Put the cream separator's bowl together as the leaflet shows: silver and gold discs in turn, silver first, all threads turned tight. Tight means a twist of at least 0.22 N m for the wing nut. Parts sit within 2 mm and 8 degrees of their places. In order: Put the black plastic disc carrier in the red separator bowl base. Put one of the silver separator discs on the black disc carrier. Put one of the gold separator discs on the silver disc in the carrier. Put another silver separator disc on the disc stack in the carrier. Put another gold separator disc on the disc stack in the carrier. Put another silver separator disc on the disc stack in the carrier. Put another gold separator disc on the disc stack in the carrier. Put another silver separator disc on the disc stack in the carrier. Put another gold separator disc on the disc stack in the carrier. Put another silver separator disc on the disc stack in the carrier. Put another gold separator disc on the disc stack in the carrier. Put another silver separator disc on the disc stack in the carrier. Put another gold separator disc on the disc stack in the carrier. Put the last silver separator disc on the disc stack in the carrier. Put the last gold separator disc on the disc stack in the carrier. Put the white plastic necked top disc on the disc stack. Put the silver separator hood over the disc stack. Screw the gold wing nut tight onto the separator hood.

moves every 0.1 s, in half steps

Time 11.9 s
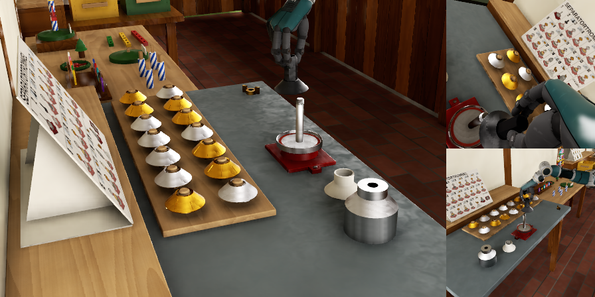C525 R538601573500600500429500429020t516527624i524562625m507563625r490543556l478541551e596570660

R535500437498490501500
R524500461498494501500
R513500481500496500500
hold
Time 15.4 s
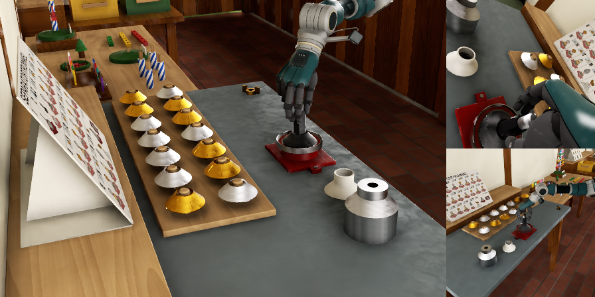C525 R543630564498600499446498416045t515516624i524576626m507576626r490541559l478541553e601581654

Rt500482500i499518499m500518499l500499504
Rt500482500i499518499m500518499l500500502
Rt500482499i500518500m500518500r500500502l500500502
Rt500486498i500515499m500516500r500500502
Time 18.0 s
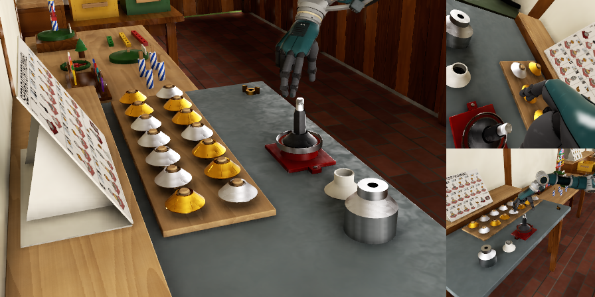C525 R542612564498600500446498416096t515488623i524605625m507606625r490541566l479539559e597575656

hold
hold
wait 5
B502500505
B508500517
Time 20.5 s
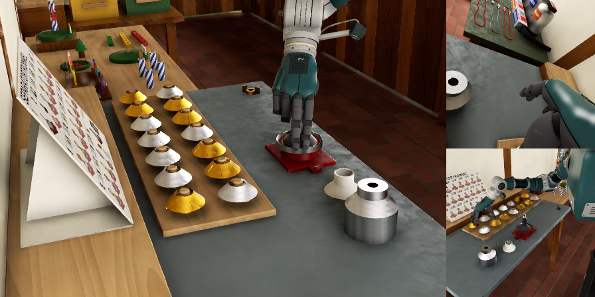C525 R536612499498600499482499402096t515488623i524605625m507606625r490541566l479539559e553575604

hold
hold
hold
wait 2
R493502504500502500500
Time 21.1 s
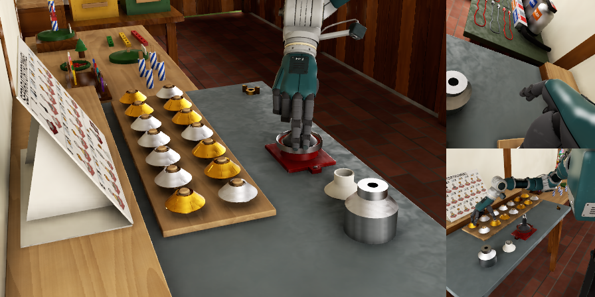C525 R536612499498600499482498402096t515488623i524605625m507606625r490541566l479539559e553575604

R478506511500504500500
R455512522500510500500
R434516531500514500500
R421520537498516501500
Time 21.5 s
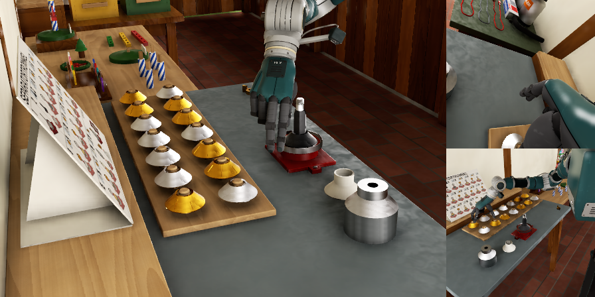C525 R526615503499600499475499403096t515488623i524605625m507606625r490541566l479539559e553574606

R416522538498518501500
R414522541500518500500
R414522539500518500500
R414522539499518502500
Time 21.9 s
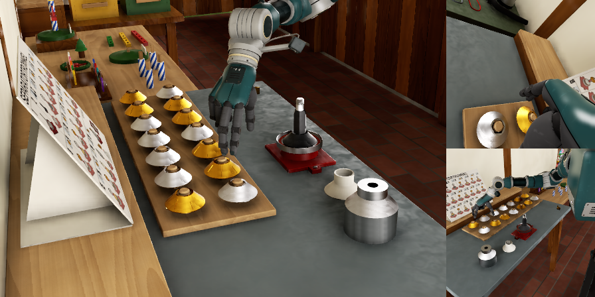C525 R505621512499600498461498408096t515488623i524605625m507606625r490541566l479539559e552572608

R416522538499518502500
R416522540501518502500
R416522540500518500500
R414522539498518501500
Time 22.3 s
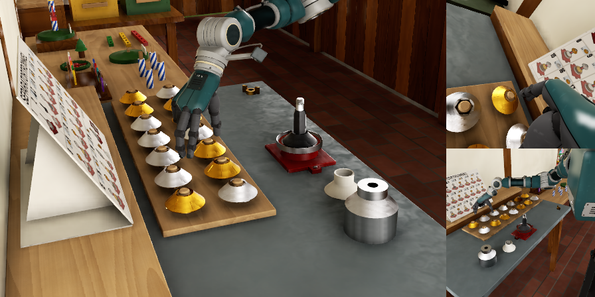C525 R485627520499600498449498414096t515488623i524605625m507606625r490541566l479539559e551572605

R417524538499518502500
R433534533501518502500
R451544525501516502500
R476542511501512502500
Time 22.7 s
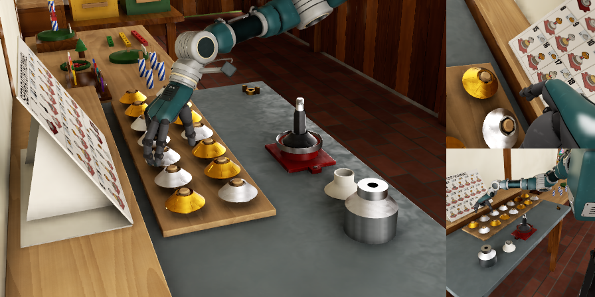C525 R471635526499600498439497421096t515488623i524605625m507606625r490541566l479539559e550574598

R495530504501508502500
R502514501
hold
hold
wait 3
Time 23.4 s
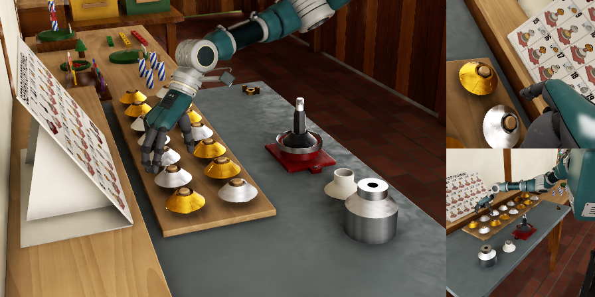C525 R471638526498600498437497423096t515488623i524605625m507606625r490541566l479539559e550575596

R504496501
hold
hold
hold
R504498499
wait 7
R505526496t500508502i500495501m500496500
R505552494m500495500
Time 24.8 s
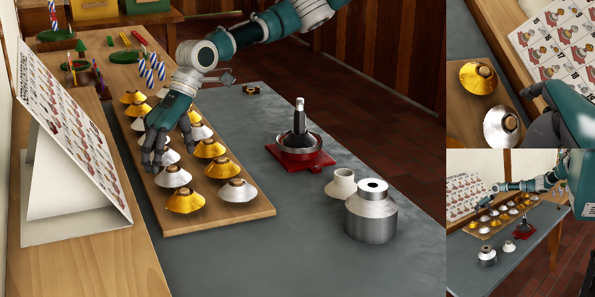C525 R471640526498600498437497423096t515489623i524604625m507605625r490541566l479539559e551576595

R505556494i500496500
R504538499498500501500i500501499m500495500
R504518501i500503498
R505504503i500504498
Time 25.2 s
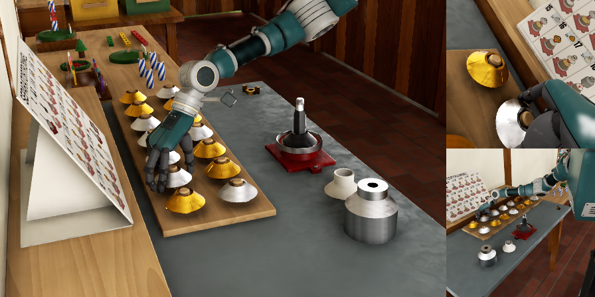C525 R471649525498600497437497423086t515496625i523595627m507599625r490541566l479539559e552579591

R502498501
hold
Rt500504500i500507498m500498500
Rt500502500i501506498m500497500
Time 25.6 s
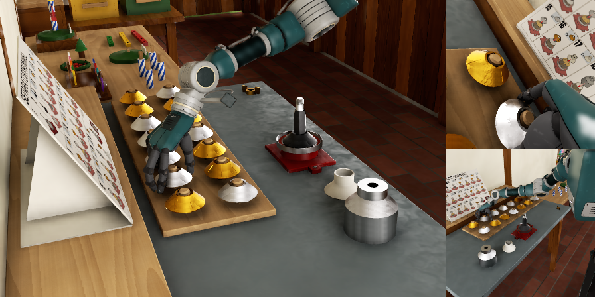C525 R471650525498600497437496423086t515496625i523595627m507598625r490541566l479539559e552579591

Rt500504500i501500498m500495500
Rt500503500i501495499m500495500
Rt500503500m500495500
Rt500503500i500498499m500496500
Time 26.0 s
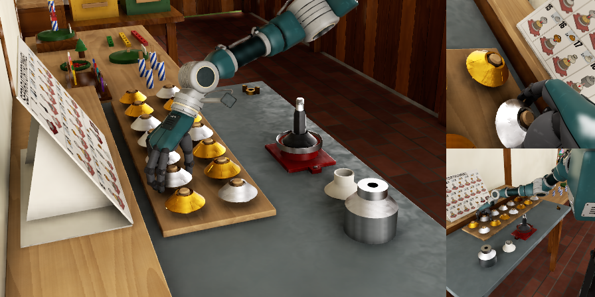C525 R471650525498600497437496423077t515501625i524593626m507592625r490541566l479539559e552579591

Rt500501500i500497500m500499500
Rt500498500i500496500
Rt500501500i500501500m500499500r500500499
Rr500500498l500500499
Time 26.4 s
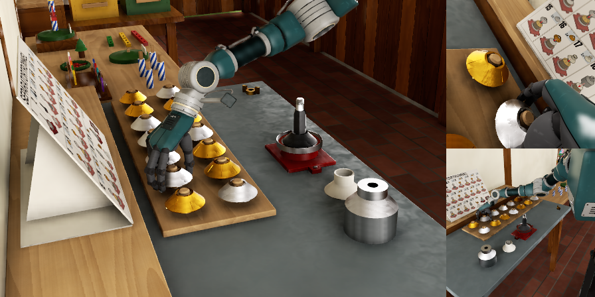C525 R471650525498600497437496423076t515500625i524590626m507592625r490541566l479539559e552579591

Ri500502500l500500498
R504494501r500500498
R504482501m500498500
R504464501
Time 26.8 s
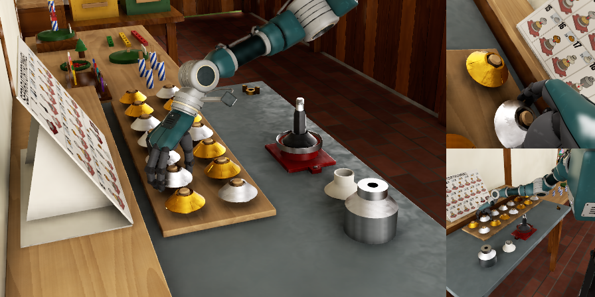C525 R471648525498600497437496422076t515501625i524593626m507591625r490541564l479539558e552579592

R506436500
R514416504499502498500
R537414520499504498500i500499500
R562426533499504498500t500501500
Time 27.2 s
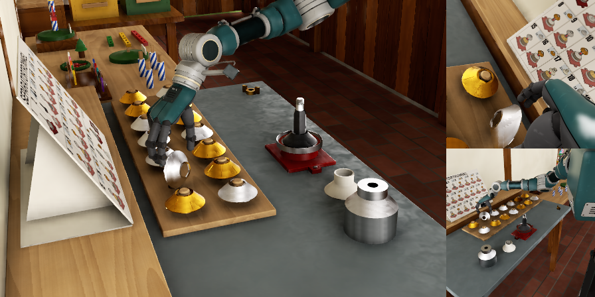C525 R474633527498600497436497424075t515502625i524593626m506590625r490541564l479539558e551574602

R582446544499502498500t500501500
R574468538498502499500t500503500i500497500m500499500r500500503l500500502
R541488517t500501500i499500500r500500502
Rt500499500i500501500r500500502
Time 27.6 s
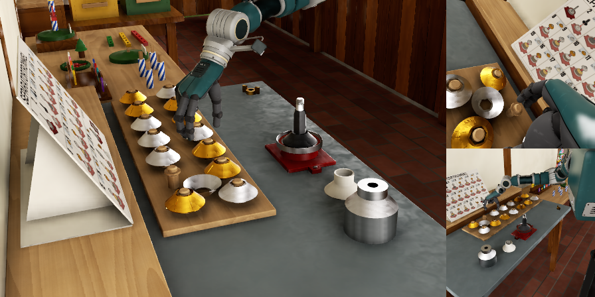C525 R488625535499600496434496425071t515504625i524590626m506589625r490540565l479539559e555567619

Rt499500500i500501500
Rt500502500i500499500m500499500r500500499l500500499
R505498503t500502500
Rr500500498l501500498
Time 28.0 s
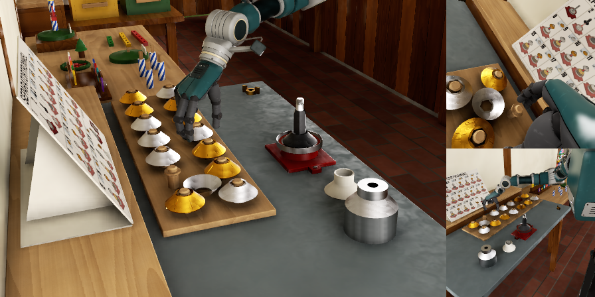C525 R487625534499600496434496425070t515504625i524591626m506588625r490541565l478539559e555567619

Ri500498500m500501500r500500501l501500501
Rt500501500i500500499m500499500r500500501l500500501
Ri500501500r500500501l500500501
Rt500498500i499504500m499492498
Rt500492500i496509500m498476488
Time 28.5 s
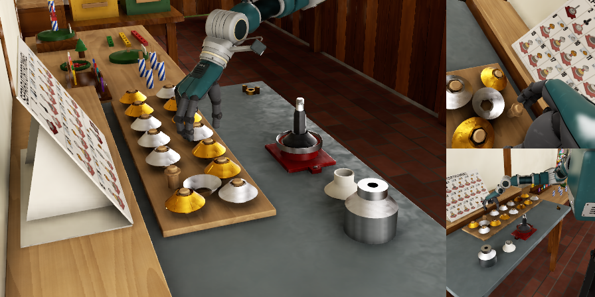C525 R487625535499600496434497425069t515505625i523592625m506586625r490540566l479539559e555567619

Rt500488500i494509500m499460466
Rt500488499i494509499m500466458
Rt500490498i495504499m501481463r500500501
Ri497504498
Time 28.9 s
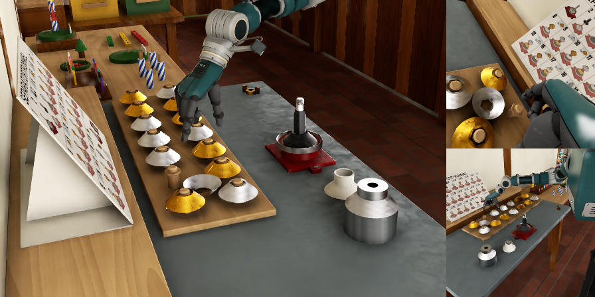C525 R487625535499600496434496425068t515491624i517602625m505545583r490540566l479539559e555567619

Ri499503499m501499492
Rm501499497
hold
Rt500505501i500496501
R502498499499504498500t500512502i500487502
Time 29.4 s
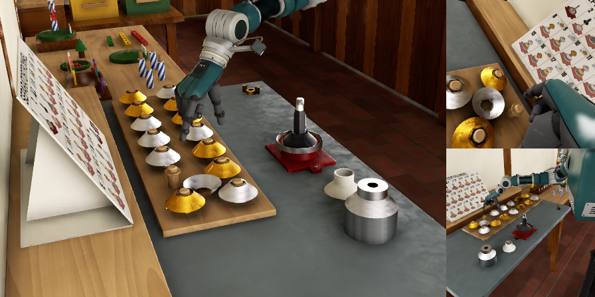C525 R487625535499600496434497425070t515489623i515605624m507543574r490540566l479539559e555567619

R502498499499508496500t500516501i500483501
R499500498500516494500t500514500i500486500
R496502495499526490500t500510500i500488500
R494504494498532488500t500511500i500488500
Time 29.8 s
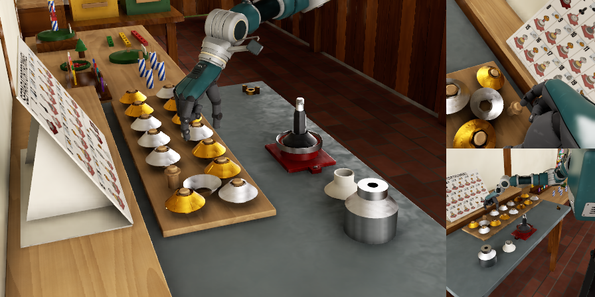C525 R487625534503600496428499431046t515505624i515588625m507543574r490540566l479539559e555569617

R493502496500534485500t500514500i500487500
R494502495500534485500t500512500i500488500
R494502495500536485500t500510500i500488500
R495504497500536485500t500509500i500489500
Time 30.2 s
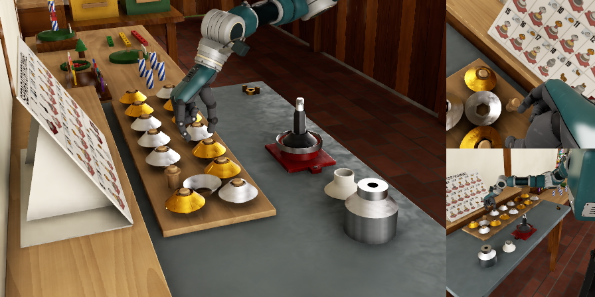C525 R485627533514599492411509455022t515520624i515571625m507543574r490540566l479539559e554572611

R495504497500534487500t500509500i500489500
R494504495500534487500t500510500i500495500
R494504495500534485500t500504500i500497500
R495502497498534486500t501512497i502488496m500500499r500500498l500500499
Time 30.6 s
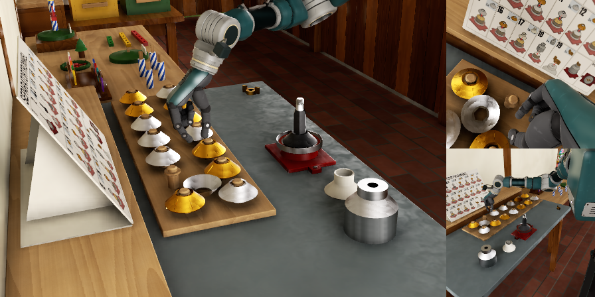C525 R484628532521597488405518476008t515529625i516562625m507543574r490540566l479539559e553575605

R495502497498536486500t500502500i500498500m499500500r500500499l500500501
R496504499500536485500t500506498i500495498l500499500
R498504499500534485500t500496501i499506502m500500501r500500501l500500501
R498504499500534485500t500501500i500499500
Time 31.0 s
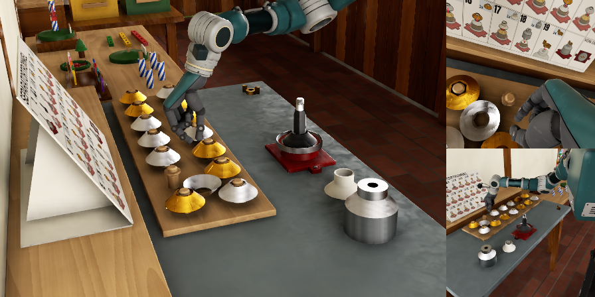C525 R482629531529594480405530504000t515535623i516556624m506543574r490540565l478539559e552577599

R498504499500534485500t501510497i502491497m500500498r500500498l500501498
R499504498500534485500t500499501i500502501m500501500r499500500l501500500
R500504500500534485500t499498501
R498504501500536487500m500500501r500500501
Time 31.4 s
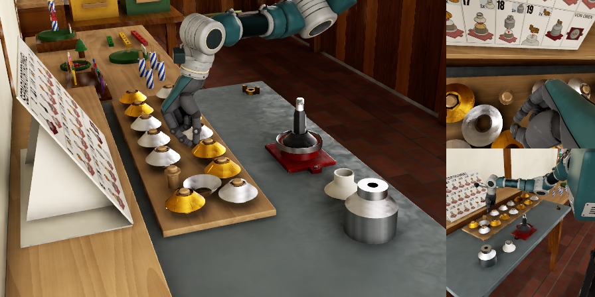C525 R481630530534590472413541528000t515536624i516557625m506544574r490540565l479539559e551578593

R498508501500536487500
R500510500500534485500t500499500
R500508500500534485500
R502508499500534485500
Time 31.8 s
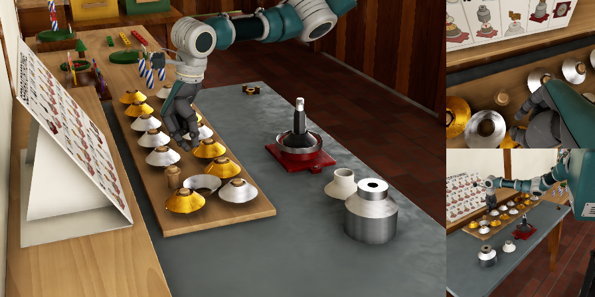C525 R480632530534586463429550549003t515534624i516560626m506544574r490540566l479539560e550578586

R502508501498534486500
R502510501498534486500
R502508501500532487500
R504506501501524489500
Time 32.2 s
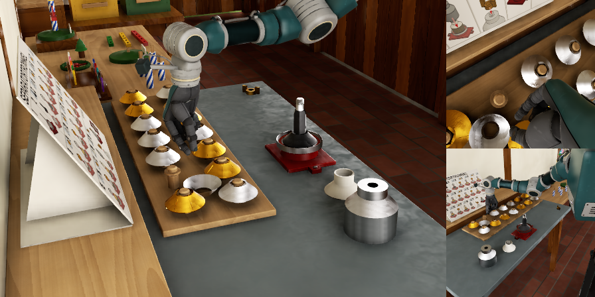C525 R480634530533582453449557564003t515534624i516560626m506544574r490540566l479539560e549577581

R504502501500516494500
R503500503499510498500
hold
R504498501500500500500
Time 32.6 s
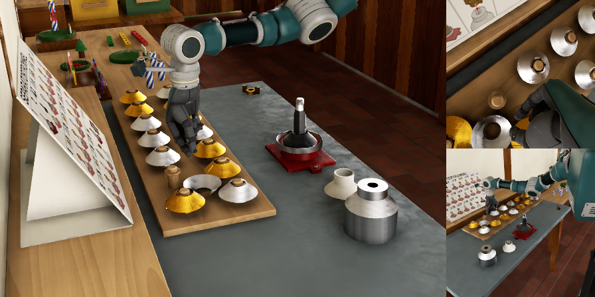C525 R480635530531581450456559568003t515534624i516560626m506544574r490540566l479539560e549577580

hold
hold
R502506499
R501516496
R501526491
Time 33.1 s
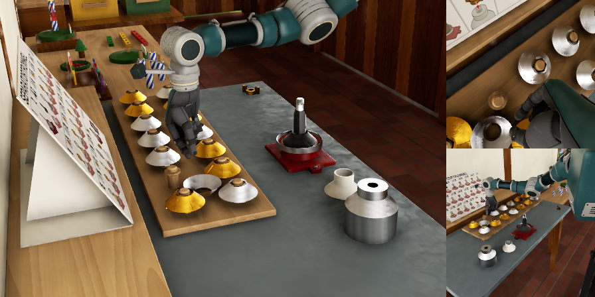C525 R480637530532581451456559568003t515534624i516560626m506544574r490540566l479539560e549577578

R501534489
R503532491
R507526489
R509520489
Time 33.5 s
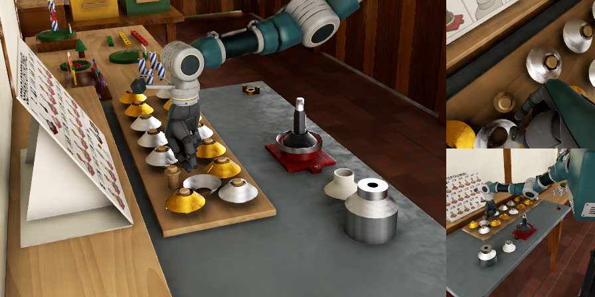C525 R480644527532581451456559568003t515534624i516560626m506544574r490540566l479539560e549578574

R510516491
R510512491
R510512493
R507508496
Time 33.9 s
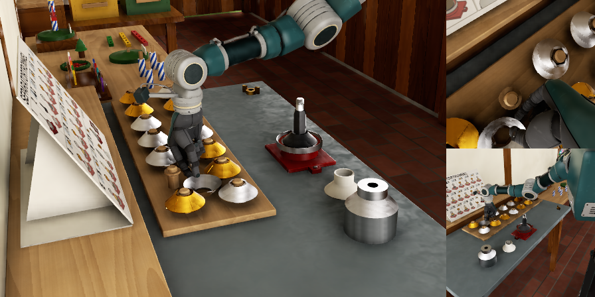C525 R481647525532581451456559568003t515534624i516560626m506544574r490540566l479539560e550579572

hold
hold
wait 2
Rt500503500i500496500
Rt500505500i500495500
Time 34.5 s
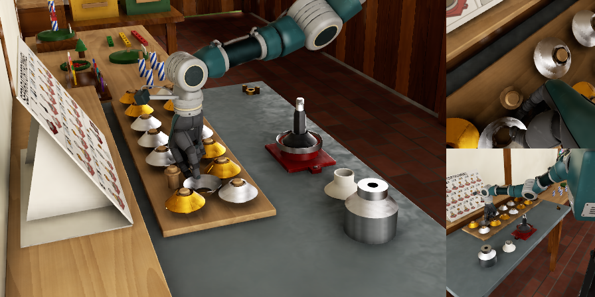C525 R481648525532581451456559568002t515534624i516559626m506544574r490540566l479539560e550579572

R504498501i500494500
Rt500504500i501494499
Rt500504500i501495499
Rt500504500
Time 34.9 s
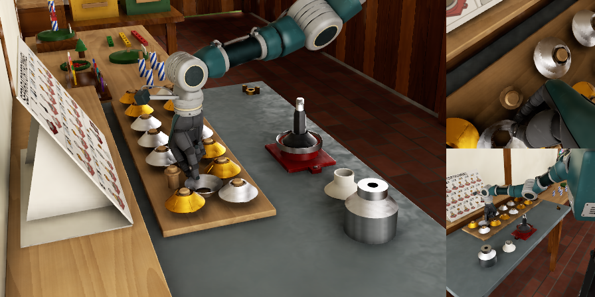C525 R481648525532581451456559568000t515539625i517553626m506543574r490540566l479539560e550579572

Rt500502499
Rt501504498i501494498m500500497r500500498l500500498
Rr500500497
Rt501506498i501493498m500500497l500500497
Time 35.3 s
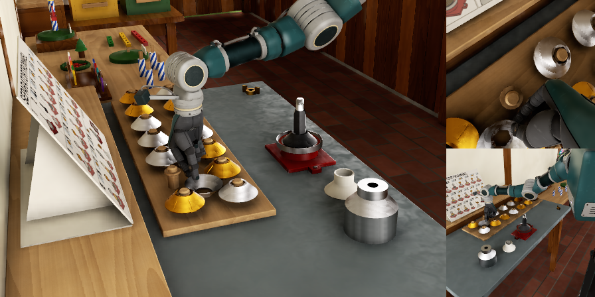C525 R481648525532581451456559568000t515539624i517552625m506544572r490540564l479539558e550579572

Rm500500497r500500497
Rm500500497r500500497l501500498
R504494499502500499500m500500497l501501498
R504488499505500503500
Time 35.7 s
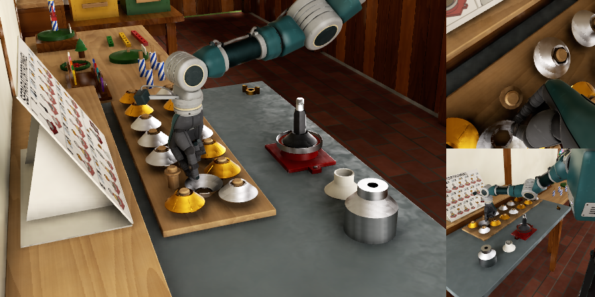C525 R481648525532581451456558568000t515539624i517552626m506544569r490540561l479539555e550578572

R505480496508500506500m500501498r500501498l500501498
R506474498512500507500
R506472498513500509500
R505470496514500510500
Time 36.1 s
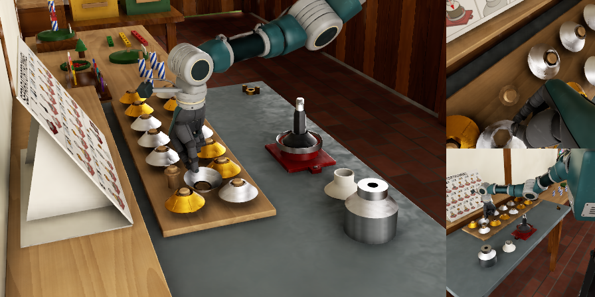C525 R481643524528586458453551573000t515539624i517552626m506545567r490541559l479540554e550579573

R507470496516500510500e494492502
R507468496516500510500
R508468500515498508500
R511470503513494509500
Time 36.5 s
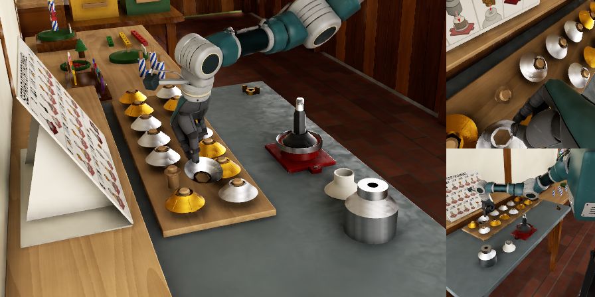C525 R482636524521593469449537578000t515539624i517552626m506545567r490541559l479540554e550578574

R512472505512490511500
R512474507510480514500
R514474506511472515500
R518476511511470515500
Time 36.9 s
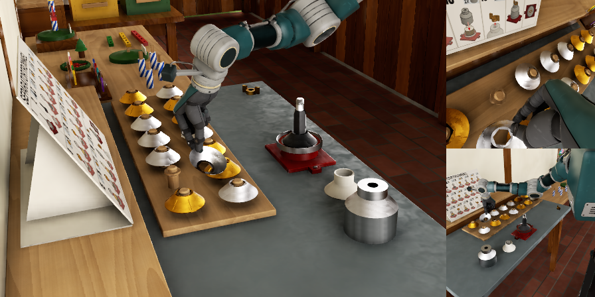C525 R484631526514597480434524571000t515539624i517552626m506545567r490541559l479540554e550579580

R521474513509468516500
R521474513509468516500
R521474513511468515500
R521474513511468515500
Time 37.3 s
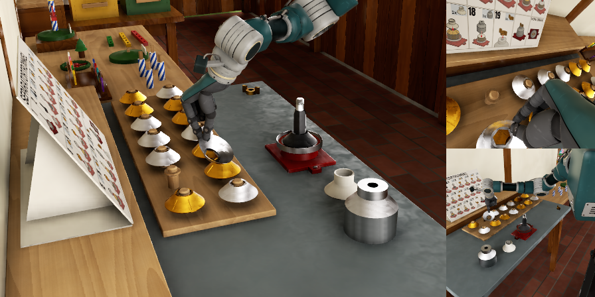C525 R488626529506599490416510554000t515539624i517552626m506545567r490541559l479540554e552579591

R521474513509468516500
R522474512509468516500
R523474514511470515500
R521472514511470515500
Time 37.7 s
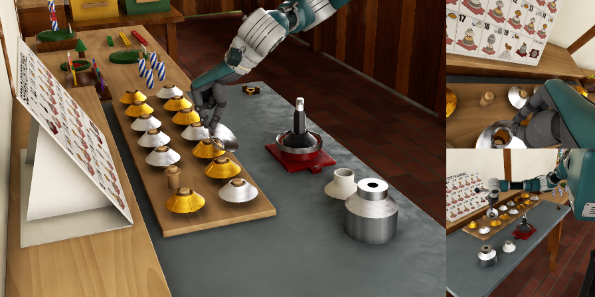C525 R491621532496600496407498536000t515539624i517552626m506545567r490541559l479540554e552576602

R521474513509470514500e499468551
R521476513509470514500
R518478511509472514500
R515484508507480510500
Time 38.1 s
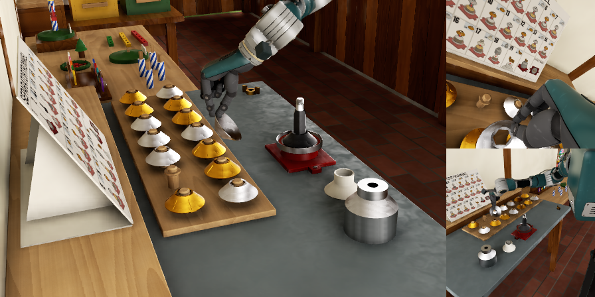C525 R495616535485599501402485514000t515539624i517552626m506545567r490541559l479540554e552569612

R510490505504490505500
R504496501501496502500
hold
hold
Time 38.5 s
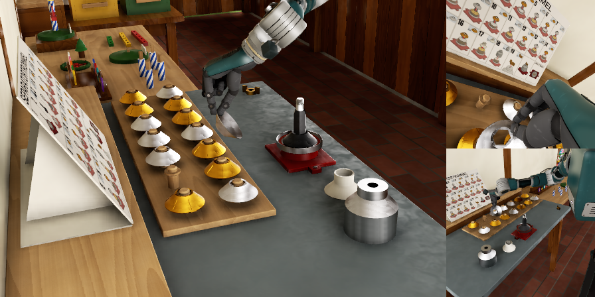C525 R495615536483598502402483509000t515539624i517552626m506545567r490541559l479540554e553568614

R504498501
R504494501501500502500
R505480503502500506500
R507470508503502510500
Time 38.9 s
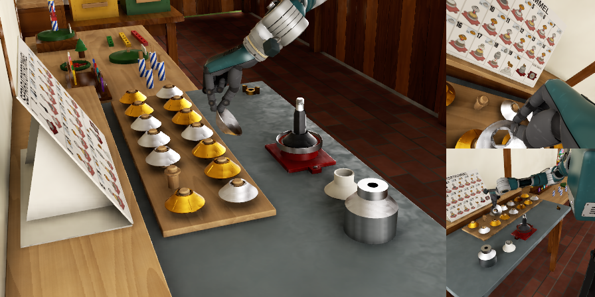C525 R495613536481598502402481509000t515539624i517552626m506545567r490541559l479540554e552567614

R513468521503504516500
R521476535504504520500
R527488546505502522500
R528502552503502522500
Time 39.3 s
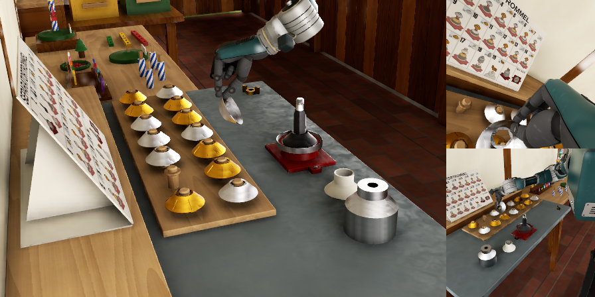C525 R498609544468595505406468510000t515539624i517552626m506545567r490541559l479540554e554563621

R530508556503504522500
R531510560505504522500
R531510560504504520500
R529510560504504520500
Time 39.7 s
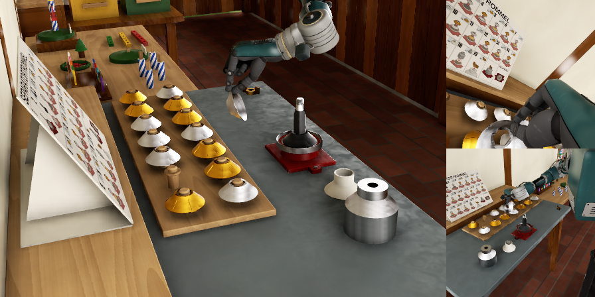C525 R504611557454588508413453512000t515539624i517552626m506545567r490541559l479540554e557555629

R529508560504502520500
R531508560505502522500
R531510560505504522500
R529512560504504520500
